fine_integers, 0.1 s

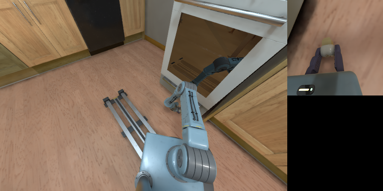R 533 -81 57, -9 -70 -71, -99 13 -1, 33. Base. Head 12 54. Camera 11 199 1001, 57 12 -81, 20 -98 0
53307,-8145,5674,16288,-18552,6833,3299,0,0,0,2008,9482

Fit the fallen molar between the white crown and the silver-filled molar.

51322,-6397,9357,16178,-18618,6790,2523,-9,-14,0,1979,9489
